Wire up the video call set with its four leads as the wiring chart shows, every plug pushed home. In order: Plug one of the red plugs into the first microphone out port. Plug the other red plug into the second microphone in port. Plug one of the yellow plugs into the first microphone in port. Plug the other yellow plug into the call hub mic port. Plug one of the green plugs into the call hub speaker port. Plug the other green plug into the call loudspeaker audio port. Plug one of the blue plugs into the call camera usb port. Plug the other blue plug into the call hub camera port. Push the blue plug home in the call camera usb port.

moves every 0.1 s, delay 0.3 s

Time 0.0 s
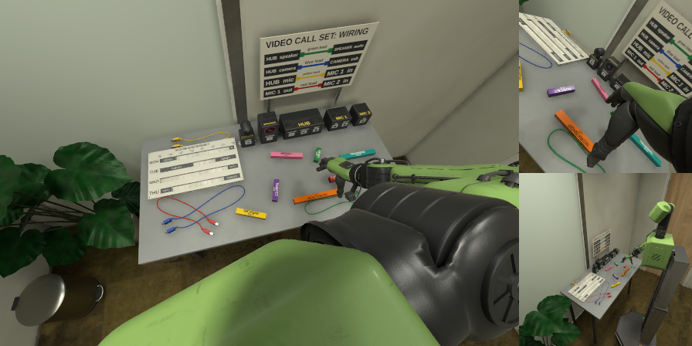C561 R564670337500600500452500588096t515488623i521606624m504606625r487607622e618570284 E472562

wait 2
Ri501500500r500489501
Ri502500500m501500500r500458494
Rm502500500r502436467
Rm502500500r503448447
Ri501500500r502476456
Rr501496478
Rr500499493
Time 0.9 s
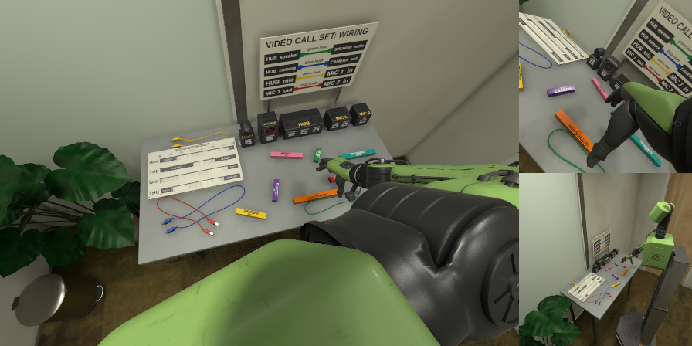C561 R564670337500600500452500588096t515488623i523605624m505606625r488551604e618570284 E472562

Rt500501500i500499500m500499500r500501495
R500498500500504499500t500509501i500488501m500491500
R499495501499510498500t500511501i500485501m500488500r500501498
R500495501499515499500t500515501i500487500m500488500
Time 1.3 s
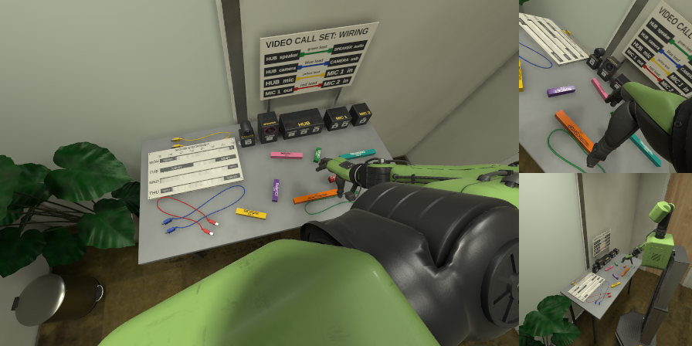C561 R564670337500600500452500588096t515488623i524605624m506606625r490539569e618570284 E472562

R501498501499516501500t500512500i500489500m500488500
R501502500500517504500t500513500i500488500m500488500
R501504500500517505500t500513500i500487500m500488500
R502506500500516505500t500513500i500488500m500488500
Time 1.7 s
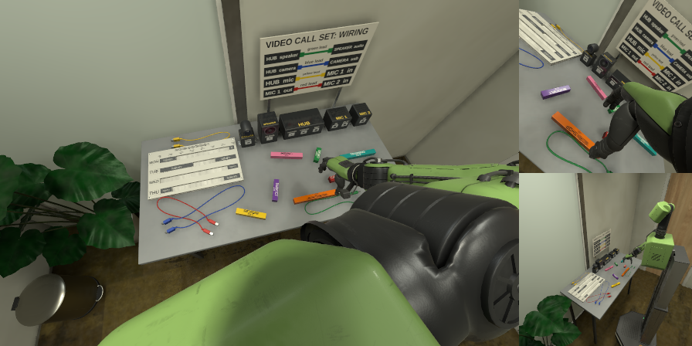C561 R564668337501600499467502595075t515501624i524590625m506594625r490540566e618571283 E472562

R502507500500515505500t500511500i500488500m500488500
R501508500500516506500t500509500i500493500m500488500
R501508501500516506500t500509500i500495500m500493500
R501508501500516505500t500503500i500497500m500495500
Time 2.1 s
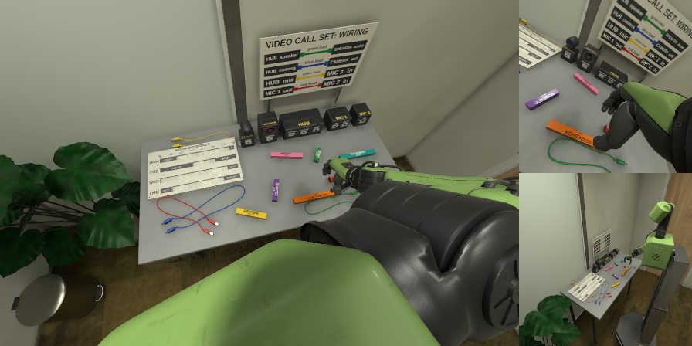C561 R564670338493600499491501600045t515517624i524574625m506578625r490540566e616579276 E472562

R501508500499516505500t500503500m500496500
R501509500499517505500t500503499i500497499m500497499
R501509500499516504500t501514496i499493498m500493497r500500498
R500506500499512503500t500504499i500498499m500498499r501500500
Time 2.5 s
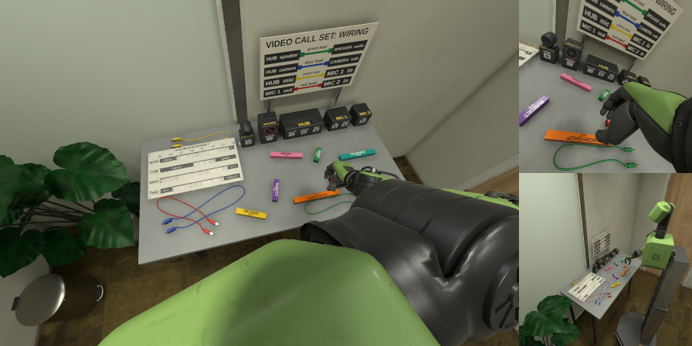C561 R565674338485599501516502599028t515525624i524567625m506569625r490540566e614587269 E472562

Rt501509498i500496499m500495499r500500498
R500501501t499494502i501504501m500503502r500500501
hold
Rt499493502
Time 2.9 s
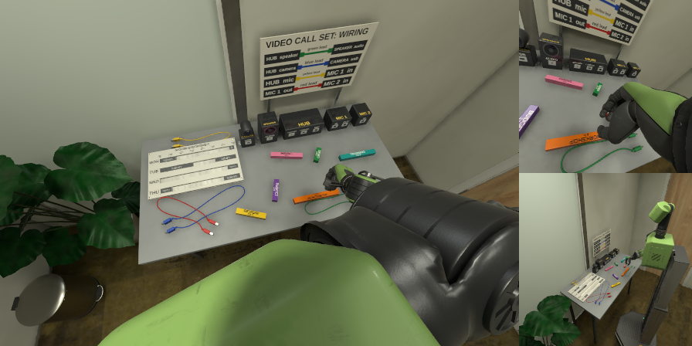C561 R565677338479598503535505594015t516533622i523563624m506563624r490540565e611592266 E472562

B500500502
B500500507
B500500514
B500500522
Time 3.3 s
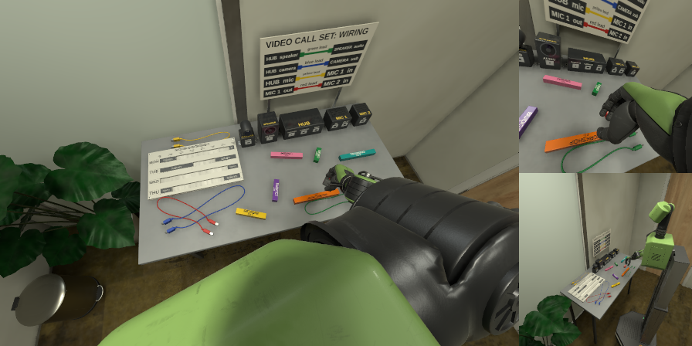C561 R565677338480598503535504594023t515528624i524566625m506566625r490540566e610593266 E472562

B500500529
R499499500 B500500536
B500500542
R499500500500500500500 B500500548
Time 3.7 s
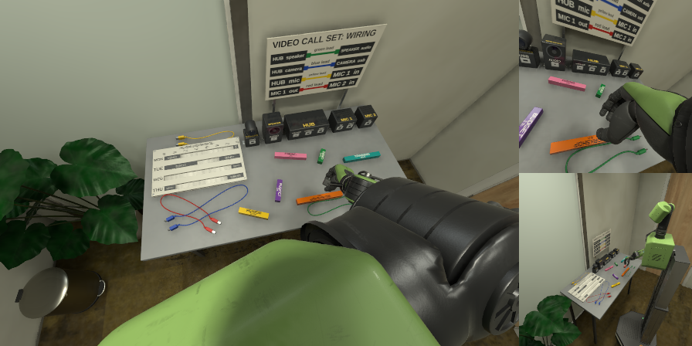C561 R565677338479598503535504594024t515527624i524566625m506566625r490540566e610593267 E472562

B500500554
B500500560
B500500564
R499500500 B500500568
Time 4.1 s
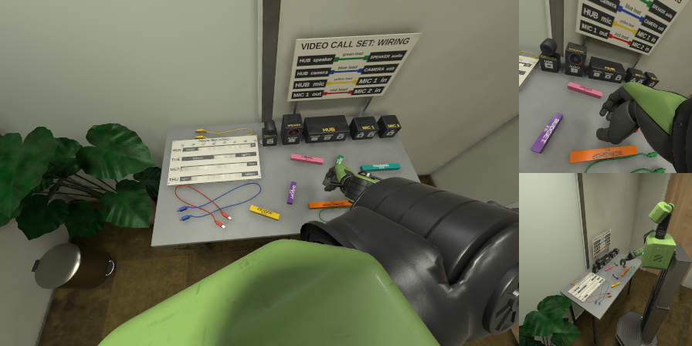C561 R565677338479598503535504594024t515527624i524566625m506566625r490540566e609593268 E472562

B500500572
B500500576
B500500579
B500500581
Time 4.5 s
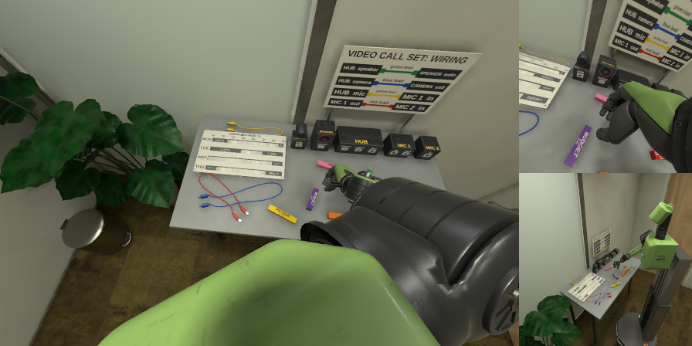C561 R564677338479598503535504594024t515527624i524566625m506566625r490540566e609593268 E472562

B500500582
B500500584
R499499500 B500500585
B500500584
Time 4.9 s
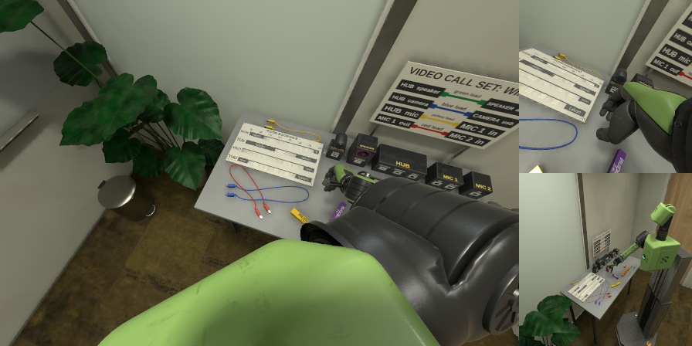C561 R564677338479598503535504594024t515527624i524566625m506566625r490540566e610593265 E472562

B500500584
B500500582
B500500580
R500500500 B500500578
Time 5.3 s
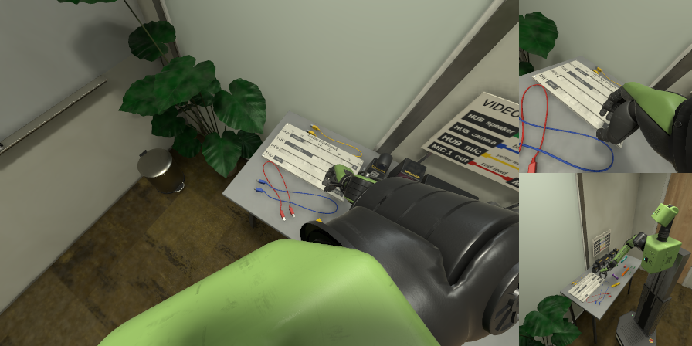C561 R564677338479598503535504594024t515527624i524566625m506566625r490540566e609593268 E472562

B500500575
B500500570
B500500566
B500500561
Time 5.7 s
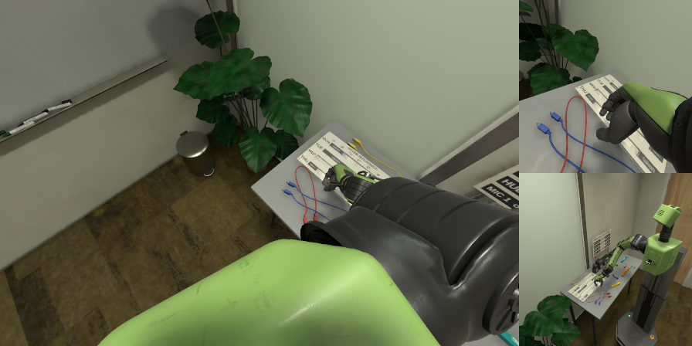C561 R564677338480598503535504594024t515527624i524566625m506566625r490540566e609593268 E472562

B500500556
B500500550
B500500544
R501500500 B500500538
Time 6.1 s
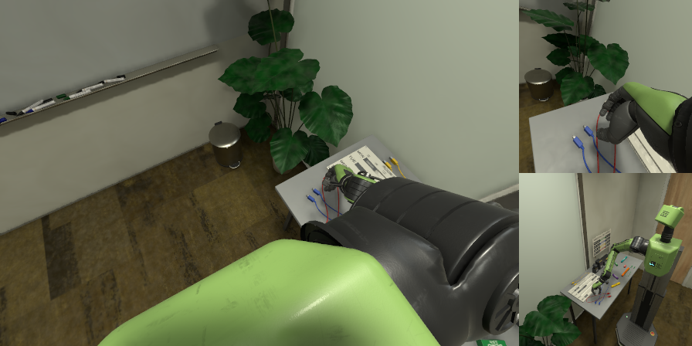C561 R564677338480598503535504594024t515527624i524566625m506566625r490540566e610593267 E472562

B500500531
B500500524
B500500517
B500500510
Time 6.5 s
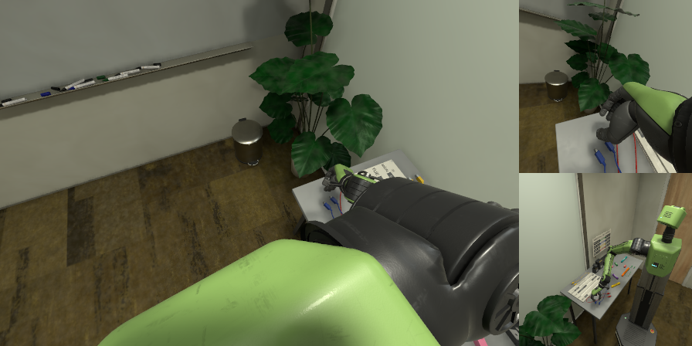C561 R565677338480598503535504594024t515527624i524566625m506566625r490540566e610593266 E472562

B499500504
B491500505
R501499499 B479500511
B467499518
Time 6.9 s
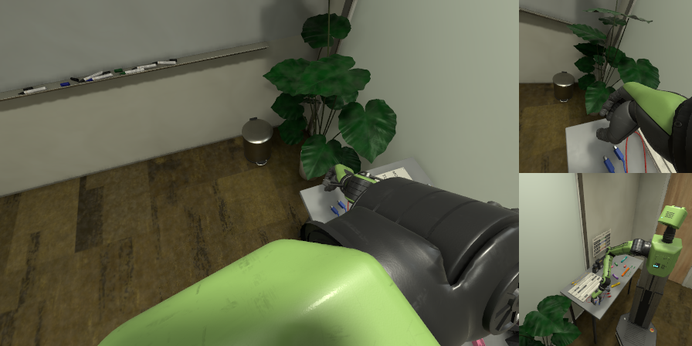C561 R565677338480598503535504594024t515527624i524566625m506566625r490540566e611593265 E472562

B456499525
R500499498 B446499529
B440498532
B437498536
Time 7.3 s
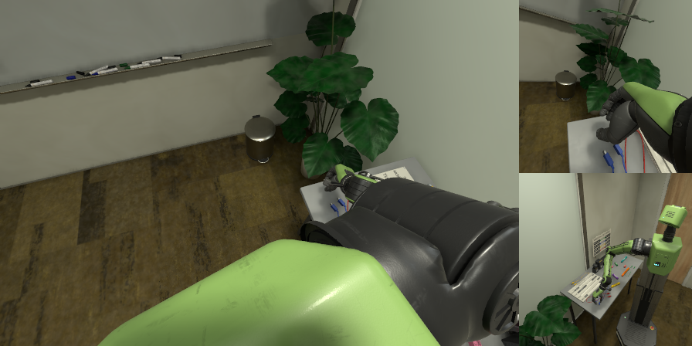C561 R565677337480598503535505594024t515527624i524566625m506566625r490540566e612592263 E472562

R500500500 B437498535
B440498533
B445498530
B453499525
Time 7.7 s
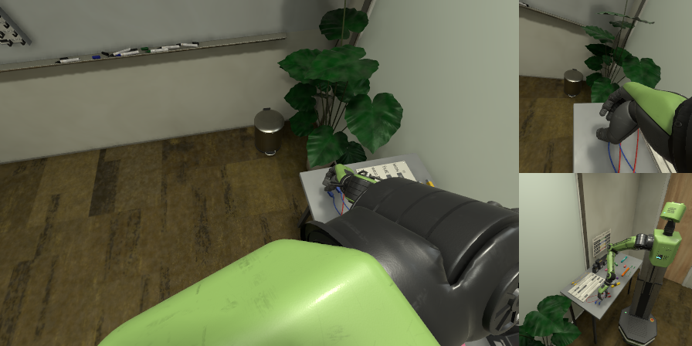C561 R565677338480598503535504594024t515527624i524566625m506566625r490540566e612593264 E472562

B463499519
B475500514
R499501502 B487500507
hold
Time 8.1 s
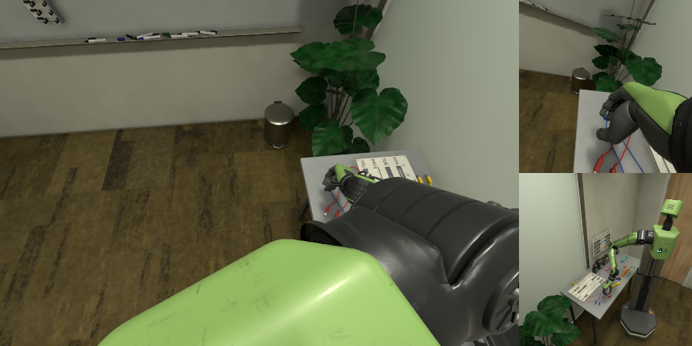C561 R564677338479598503535504594024t515527624i524566625m506566625r490540566e611593266 E472562

hold
hold
hold
R501499498
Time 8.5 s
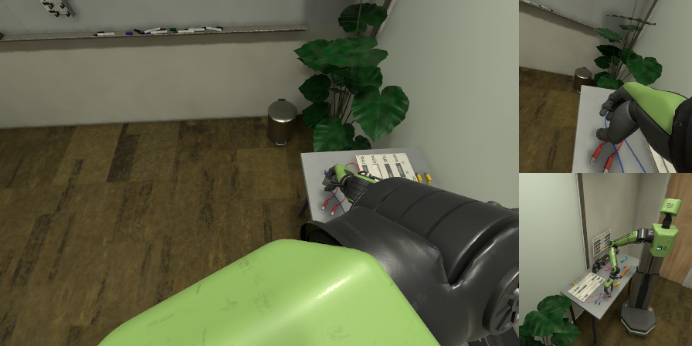C561 R565677338479598503535504594024t515527624i524566625m506566625r490540566e610593266 E472562

hold
hold
R501501497499507501500
R502502492497515502500
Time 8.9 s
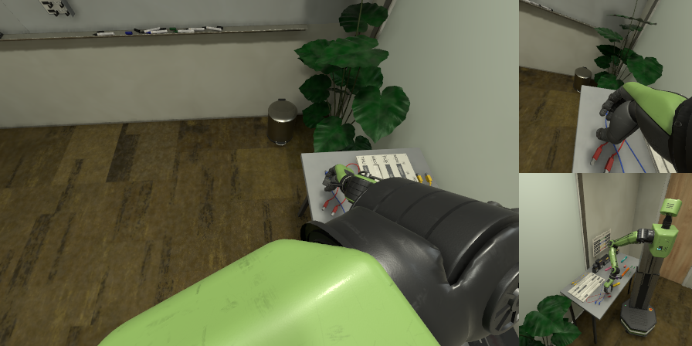C561 R565677338479598503535504594024t515527624i524566625m506566625r490540566e611592266 E472562

R503502489497518502500
R503502489497517502500
R503502489497517501500
R503502489497517501500
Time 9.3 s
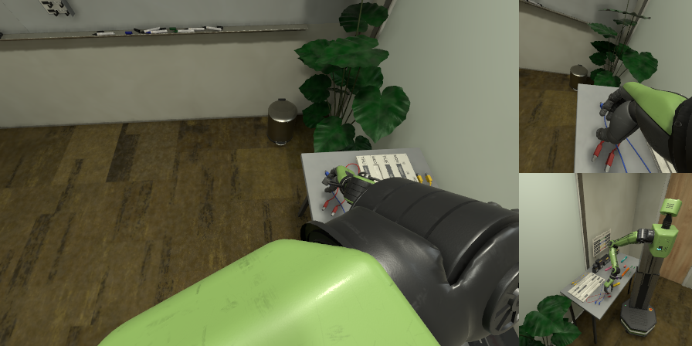C561 R566677335478597504548508588024t515527624i524566625m506566625r490540566e609594263 E472562

R503502488497517501500
R503502487497518501500
R503502487498518500500
R503502488498517500500
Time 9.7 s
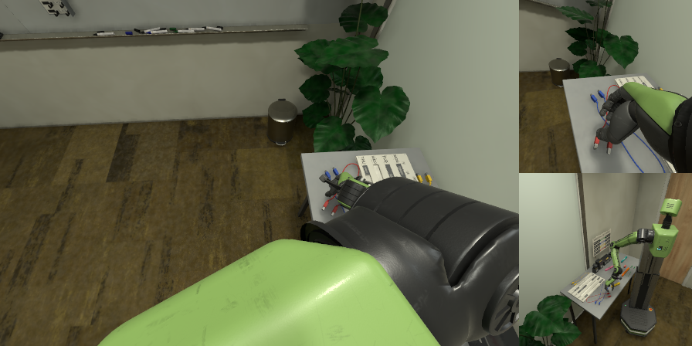C561 R567678331477597506568512572024t515527624i524566625m506566625r490540566e607598260 E472562

R503502488498517500500
R502502488498518499500
R502502488498518499500
R502502488498517499500
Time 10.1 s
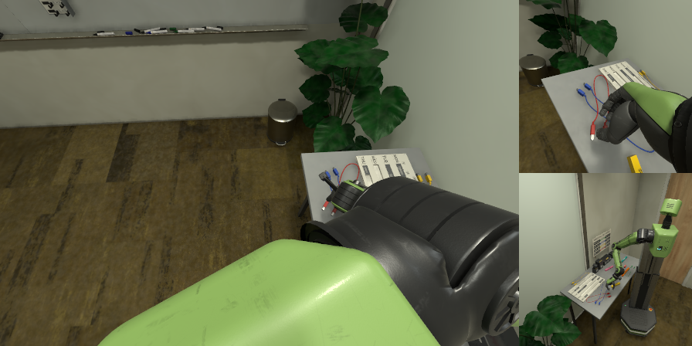C561 R569679326478597508585514551024t515527624i524566625m506566625r490540566e603602257 E472562

R503503487498517498500
R503503488498517498500
R502503488498517498500
R502503489498517497500
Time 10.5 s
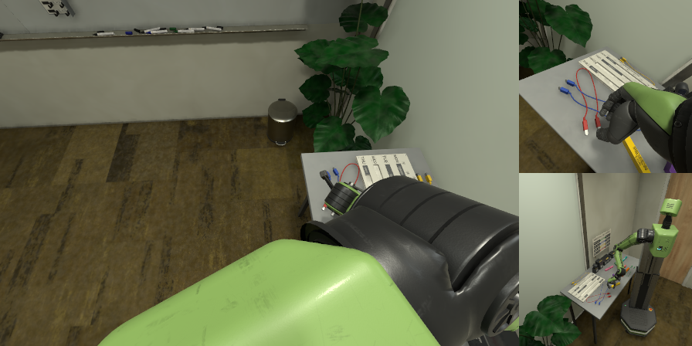C561 R570680321482598511595514526024t515527624i524566625m506566625r490540566e599607254 E472562

R502503489498517497500
R502503489498517497500
R502504489498517496500
R502505490498517496500
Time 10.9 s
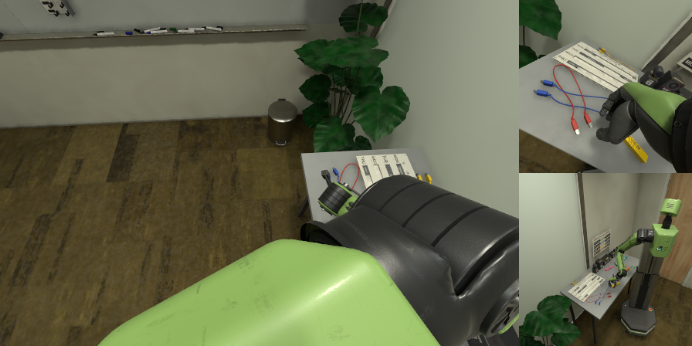C561 R571681315489599512599511500024t515527624i524566625m506566625r490540566e594611253 E472562

R502505490498517495500
R501505490498517495500
R501506490498517494500
R501506491498516494500
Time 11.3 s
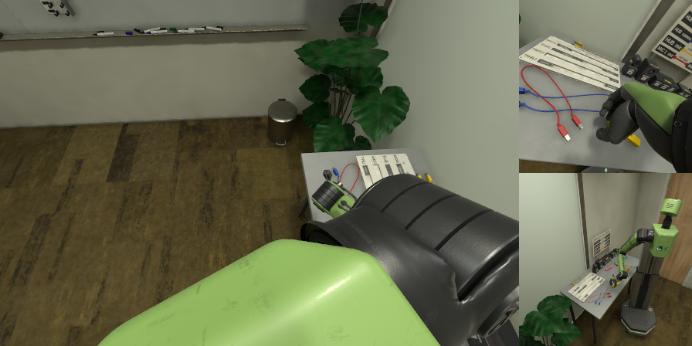C561 R573683311498599511597505474024t515527624i524566625m506566625r490540566e588616253 E472562

R501505494499511496500
R500503497500506498500
hold
hold
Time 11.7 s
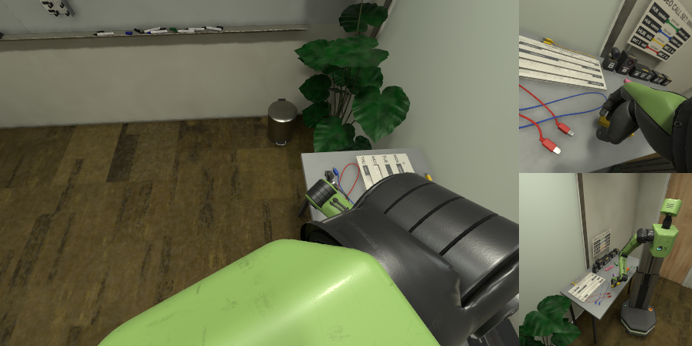C561 R574686307508599508588497452024t515527624i524566625m506566625r490540566e583619255 E472562

R500500500
hold
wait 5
R494506515498500501500
R488512530497500502500
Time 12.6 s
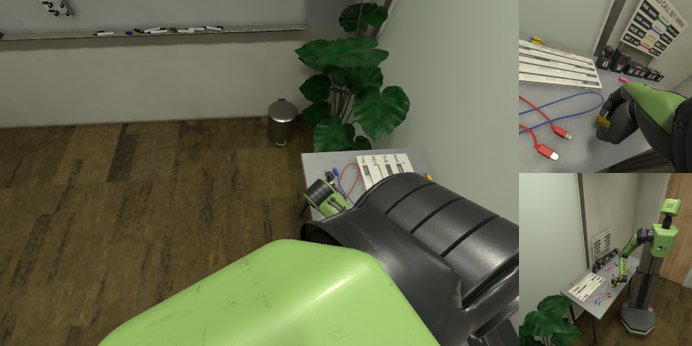C561 R574686306509599508586496449024t515527624i524566625m506566625r490540566e582620255 E472562

R485516536496502502500
R486518535494504501500
R490519528491506500500
R492518520490507499500
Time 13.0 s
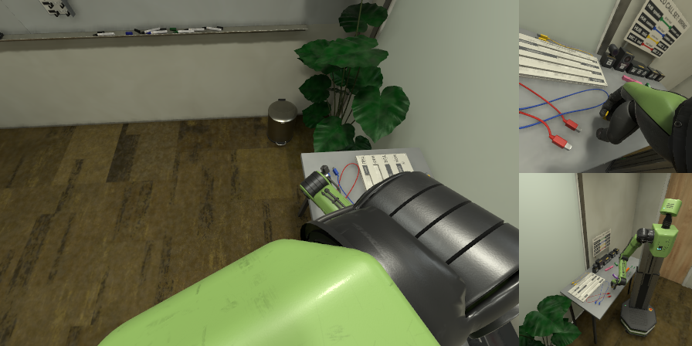C561 R570691316507600504586496448024t515527624i524566625m506566625r490540566e575624264 E472562

R495511511493506499500
R498504505496504499500
hold
R500500499
